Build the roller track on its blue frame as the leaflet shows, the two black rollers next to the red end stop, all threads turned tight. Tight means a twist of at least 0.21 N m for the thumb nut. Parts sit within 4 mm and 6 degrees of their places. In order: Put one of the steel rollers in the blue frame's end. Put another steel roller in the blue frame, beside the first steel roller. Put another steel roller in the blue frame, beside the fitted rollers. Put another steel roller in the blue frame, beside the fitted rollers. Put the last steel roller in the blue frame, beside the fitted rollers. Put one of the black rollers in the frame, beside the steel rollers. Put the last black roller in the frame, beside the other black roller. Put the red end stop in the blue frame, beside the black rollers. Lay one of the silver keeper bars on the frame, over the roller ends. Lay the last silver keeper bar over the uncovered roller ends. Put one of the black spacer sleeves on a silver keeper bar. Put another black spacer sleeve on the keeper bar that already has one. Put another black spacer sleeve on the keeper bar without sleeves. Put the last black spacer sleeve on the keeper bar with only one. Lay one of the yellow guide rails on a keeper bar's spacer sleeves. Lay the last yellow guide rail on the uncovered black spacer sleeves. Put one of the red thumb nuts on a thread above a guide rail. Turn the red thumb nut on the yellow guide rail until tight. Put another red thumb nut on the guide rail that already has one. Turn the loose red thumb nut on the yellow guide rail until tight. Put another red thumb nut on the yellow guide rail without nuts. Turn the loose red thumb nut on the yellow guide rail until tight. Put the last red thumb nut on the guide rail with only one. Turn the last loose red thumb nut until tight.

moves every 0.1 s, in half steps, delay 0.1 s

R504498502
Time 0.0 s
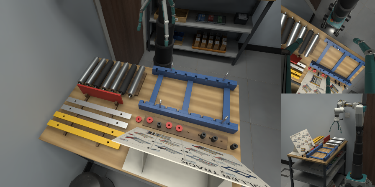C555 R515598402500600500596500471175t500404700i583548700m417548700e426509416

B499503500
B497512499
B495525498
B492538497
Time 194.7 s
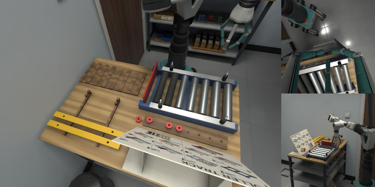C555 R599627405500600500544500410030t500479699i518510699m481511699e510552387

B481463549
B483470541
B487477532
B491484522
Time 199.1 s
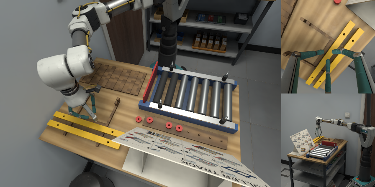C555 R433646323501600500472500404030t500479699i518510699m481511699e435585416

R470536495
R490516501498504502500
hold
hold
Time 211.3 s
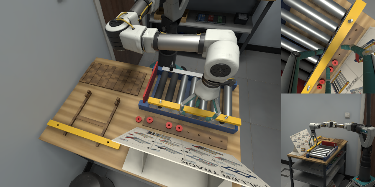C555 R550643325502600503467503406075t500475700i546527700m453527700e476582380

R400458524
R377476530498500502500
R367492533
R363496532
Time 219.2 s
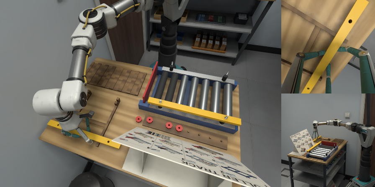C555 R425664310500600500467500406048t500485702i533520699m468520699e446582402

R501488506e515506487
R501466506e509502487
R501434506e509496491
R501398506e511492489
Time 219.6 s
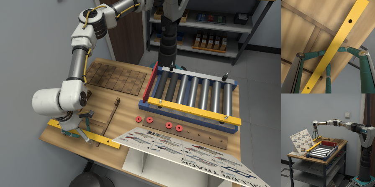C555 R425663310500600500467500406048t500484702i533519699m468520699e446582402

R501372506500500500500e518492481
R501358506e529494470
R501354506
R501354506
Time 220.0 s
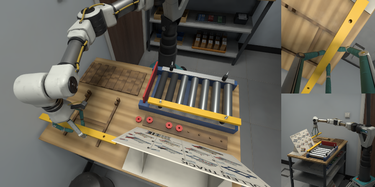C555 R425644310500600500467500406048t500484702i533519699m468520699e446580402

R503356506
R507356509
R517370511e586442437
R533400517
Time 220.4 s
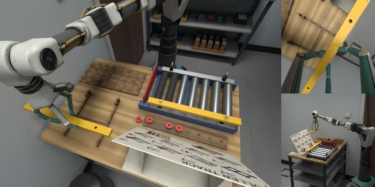C555 R424619310501600499466500406048t500484702i533519699m468519699e455576394

R544432524e485464517
R548454530e456472540
R557466535
R579484541e438442573
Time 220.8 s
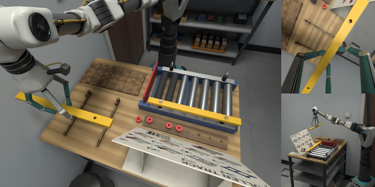C555 R429605312499600499466499406048t500484702i533519699m468519699e455570394

R600500553
R627520569
R647546583
R649550589
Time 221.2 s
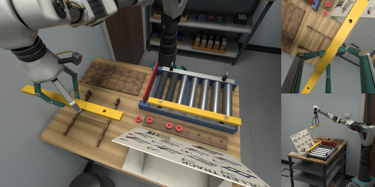C555 R441601316500600500466500406048t500484702i533519699m468519699e448567400

R633534594e443552561
R624526603
R624522605
R641512606e453508552
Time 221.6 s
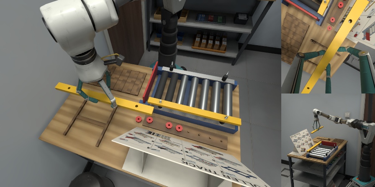C555 R463611324499600504467504406048t500484702i533519699m468519699e444574405

R655512608
R660520600
R653526583
R635526566
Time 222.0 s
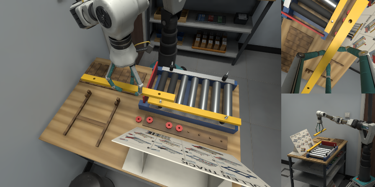C555 R486614340499600499467499406048t500484702i533519699m468519699e438575411

R627526561
R629526561e523484470
R629526563e531492463
R627526563
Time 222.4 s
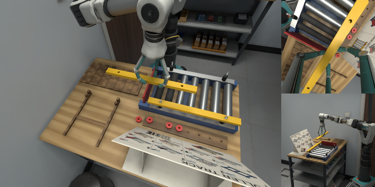C555 R508619351499600500466499406048t500484702i533519699m468519699e441572408

R627526563
R627522563
R627524565
R627526565
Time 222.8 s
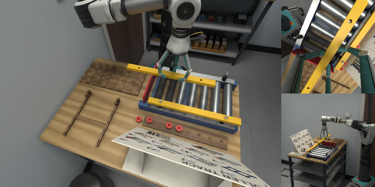C555 R530625361499600500466499406048t500484702i533519699m468519699e449569399

R625526563
R625526563
R623524563
R609522558
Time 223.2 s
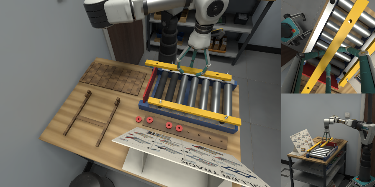C555 R552630371499600500467500406048t500484702i533519699m468519699e463564389

R590518546
R560510531
hold
hold
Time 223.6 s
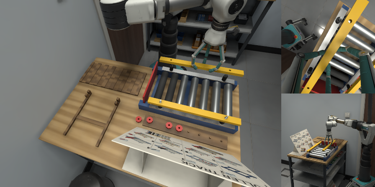C555 R569634380499600500467500406048t500484702i533519699m468519699e478562382

hold
hold
hold
hold
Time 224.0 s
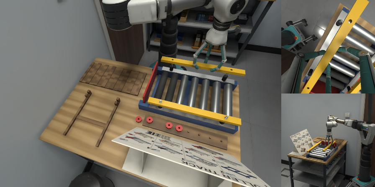C555 R570634380500600500467500406048t500484702i533519699m468519699e478562381

R498496502
hold
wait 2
R507504517504500498500e498516498
R510512527508500499500
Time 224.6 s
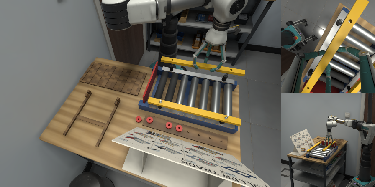C555 R569634380500600500467500406048t500484702i533519699m468519699e478562381

R510522527508500499500
R506520519506500499500
R501522512
R499520506
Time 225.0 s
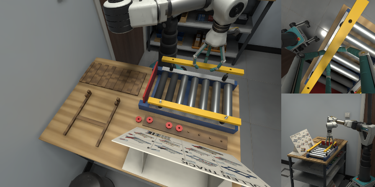C555 R571637384501600504466504406048t500484702i533519699m468519699e479564381

hold
hold
hold
hold
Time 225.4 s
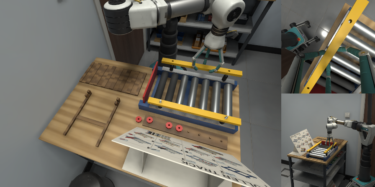C555 R571640384501600505467505406048t500484702i533519699m468519699e478565381

R500512502e498518498
R500524502
R500530504
R502522502
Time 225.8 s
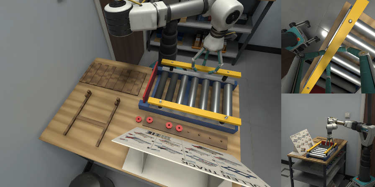C555 R571643384501600505467505406048t500484702i533519699m468519699e478567380

R500512504
R502506504
R502500502
hold
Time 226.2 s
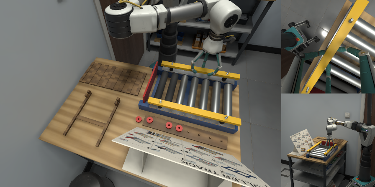C555 R571646384501600505467505406048t500484702i533519699m468519699e478569380

hold
Rt500493499i514508501m485508501
Rt500495498i516509501m484509501
Rt500495498i516509501m484509501
Rt500492499i508505499m491506499
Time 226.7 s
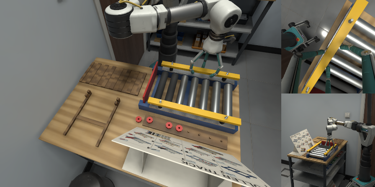C555 R571645384501600505467505406072t500479700i546526700m454527700e478569380

Rt500494500i500500499m499501499
Rt500498500i497499499m502498499
Rm504497500
Rt500502500i498499500
hold
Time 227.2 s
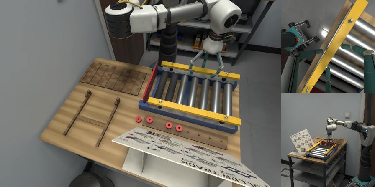C555 R571645384501600505467505406076t500475700i547527699m453527699e479569380

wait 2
R500480502e496508500
R496460500500504500500
R477440492500514500500
R449430484498526502500
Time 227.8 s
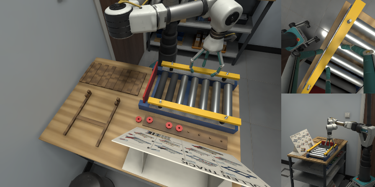C555 R571642384501600505465505406075t500475700i547527699m454527700e478570380

R416440475498534502500
R395460465498538502500
R384476454500540502500
R382482448500540502500
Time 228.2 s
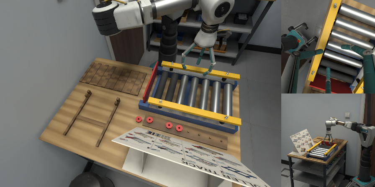C555 R557633378502600503448504415075t500475700i547527699m454527700e467570386

R387484438500540502500
R392486429498538502500
R399490419498538504500
R403492413498538504500
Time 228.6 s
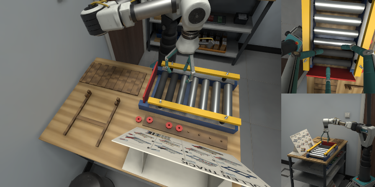C555 R537631367503600503429504430075t500475700i547527699m454527700e452576396

R409496410498538504500
R410498406498538502500
R412498404498538502500
R412498404498538502500
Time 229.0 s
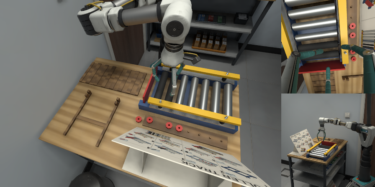C555 R521630350502600502415503447075t500475700i547527699m454527700e447578401

R414502406498540504500
R415510408498540504500
R427532419496542504500
R441558437496542504500
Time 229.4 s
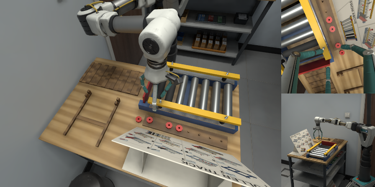C555 R506632334501600502405502469075t500475700i547527699m454527700e447578401

R461588461496542504500
R478604480498540502500
R493598493498534502500
R498578500498526502500
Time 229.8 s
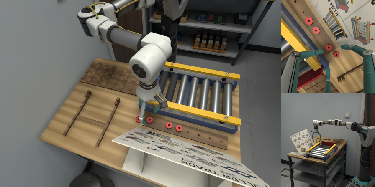C555 R499647326500600501400500493075t500475700i547527699m454527700e447579401

R502546502
hold
hold
hold
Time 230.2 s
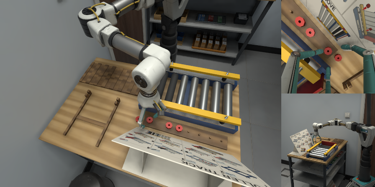C555 R499655326499600500400499502075t500475700i547527699m454527700e446580402

Rt500496500i490494500m511493500
Ri487492500m513492500
Ri487493500m513493500
Ri489494500m512494500
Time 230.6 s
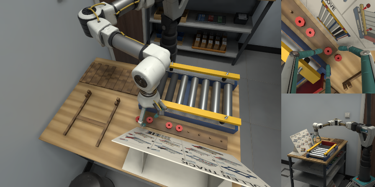C555 R499655326500600500400500502061t500472700i536521699m465520700e446580402

Ri491495500m509495500
hold
Ri497498500
hold
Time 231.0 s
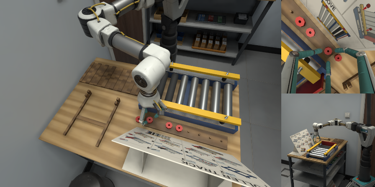C555 R499655326500600500400500502045t500471700i526515699m475515700e446580402

hold
R500514502500502500500e502516496
R502530500500502498500
R502542500
R502538500
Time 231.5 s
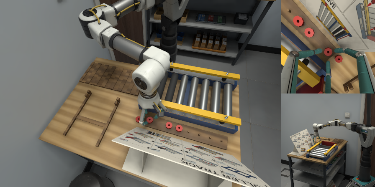C555 R499659326500600500400500503045t500471700i525515699m475515700e446582402

R500532504
R500524504
R500516504
hold
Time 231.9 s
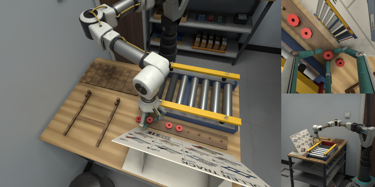C555 R500665325500600500400500503045t500471700i525515699m475515700e447582401

hold
hold
Rt500503500i498499500m502499500
Rt500506500i496498500m504498500
hold
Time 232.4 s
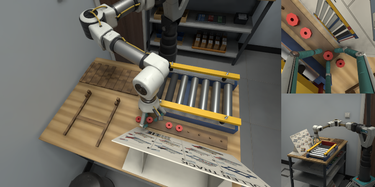C555 R499665325500600500400500503043t500473700i525514699m475514700e447582401

R502498502t500506500i496498500m505497500
Rt500506500i496498500
Rt500506500i496498500m505497500
Rt500506500i496498500m505497500
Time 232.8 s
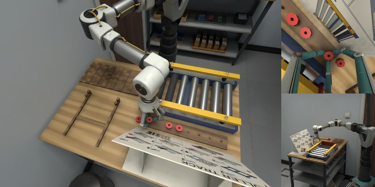C555 R499665326500600501400500503032t500481700i520512699m478513700e447582401

Rt500501500i501500500
Ri501500500m505497500
Rt500504499i496497499m504498499
Rt500510497i488493497m510494497
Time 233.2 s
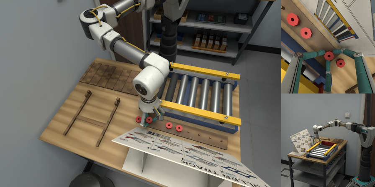C555 R500665326500600500400500503029t500483700i520512700m481511700e447582401

Rt500515495i482489494m516491494
R500494502t500515494i481488493m518490493
R500478504t500514495
R500454502
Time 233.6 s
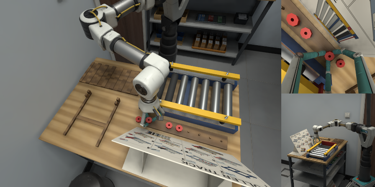C555 R500665325500600500400500503024t500486699i519512700m483510699e447582401

R502418502t500513496i482488493m516491494
R502396504500498500500t500511497i485490494m514493495
R503400506500486500500t500508498i487491496m511494497
R505420508500468500500i486491495m511494496
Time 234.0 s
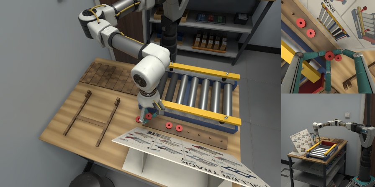C555 R500652325501600500400501502025t500486699i519512699m483510699e446582402

R505446508500432502500t500509497
R507462509500398502500
R507472509500372500500
R507478509502364500500t500511497i484490495m513494496
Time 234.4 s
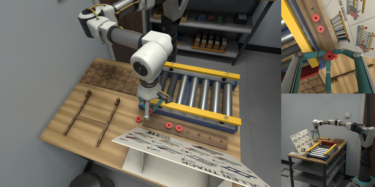C555 R501643326500600500408500460025t500485699i519512699m483510699e447581401

R507478509500362500500t500512496i482489493m515493495
R507478509500362500500t500513496i480488493m517492494
R507478511500362500500
R507478511500362500500i481489493
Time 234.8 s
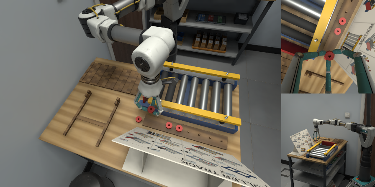C555 R502639327500600500466500406024t500486699i519512699m484510699e447580401

R509480511500362500500
R509480511500360500500
R511480513500360500500
R511482513500362500500
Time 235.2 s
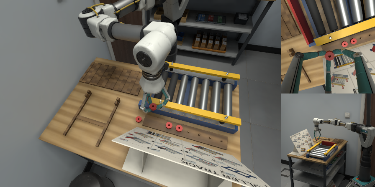C555 R503636329500600500546500411024t500486699i519512699m484510699e447580401

R513482513500362500500
R511482513500362500500
R513482515500362500500
R513482515500362500500
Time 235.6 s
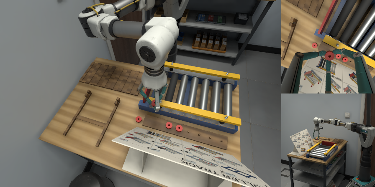C555 R505634330500600500597500474024t500486699i519512699m484511699e448580400

R515482515500362500500
R515484515500362500500
R515484517500362500500
R515484517500360500500
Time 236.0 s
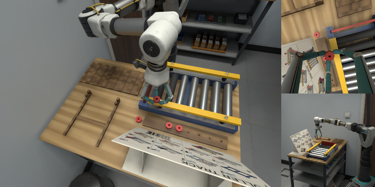C555 R507631333500600500585500553024t500486699i519512699m484511699e448580400

R515484517500360500500
R517486517500362500500
R517486517500362500500
R517486517500362500500
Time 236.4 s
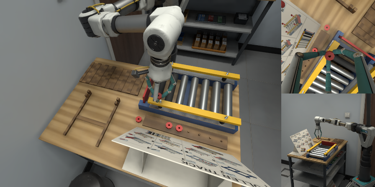C555 R510629335500600500519500598024t500486699i519512699m484511699e448579400

R517486517500362500500
R515486517500370498500
R511488513500408498500
R505492508500450498500
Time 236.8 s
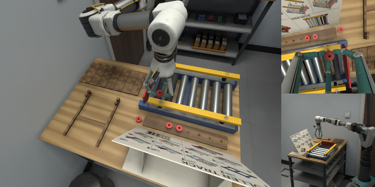C555 R513627338500600500443500582024t500486699i519512699m484511699e449579399

hold
hold
hold
R502516502498492500500
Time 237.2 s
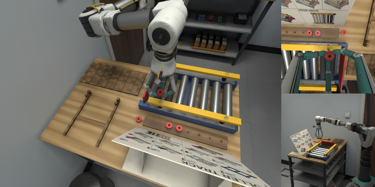C555 R513627338500600500432500574024t500486699i519512699m484511699e449579399

R504536502498482500500t501512496i480489492m516492494
R506550503500476502500
R506548501500476500500
R504542500500484500500
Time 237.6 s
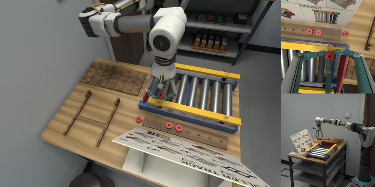C555 R513633338500600500425500567024t500486699i518512699m484510699e448580400

R502534502
R500528504
R500520504
R500512502
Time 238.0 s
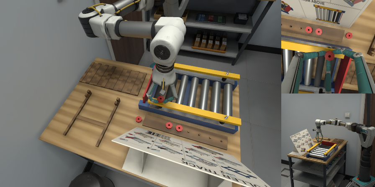C555 R514640338500600500422500563024t500486699i518512699m484510699e447580401

hold
hold
hold
R500498504500506500500t501510497i483490494m513495496
